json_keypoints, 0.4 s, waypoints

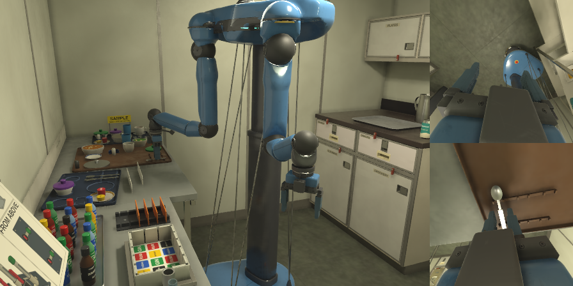R 188 -493 910, 0 0 -100, -40 -92 0, 26. L 246 453 960, 0 0 -100, 34 -94 0, 94. Base. Camera 1083 988 1445, -64 -72 -26, -75 67 -1
{"right": {"points": [187.9, -493.4, 1029.6, 197.2, -472.2, 909.6, 178.9, -514.6, 909.6]}, "left": {"points": [246.4, 453.2, 1080.2, 265.8, 399.4, 960.2, 226.8, 506.5, 960.1]}, "base": [0.0, 0.0, 0.000]}

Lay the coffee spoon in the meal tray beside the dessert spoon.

{"right": {"points": [187.1, -492.6, 1019.1, 193.1, -479.3, 899.1, 181.6, -506.1, 899.1]}, "left": {"points": [246.4, 453.0, 1080.3, 265.8, 399.3, 960.3, 226.8, 506.4, 960.2]}, "base": [0.1, -0.2, 0.000]}
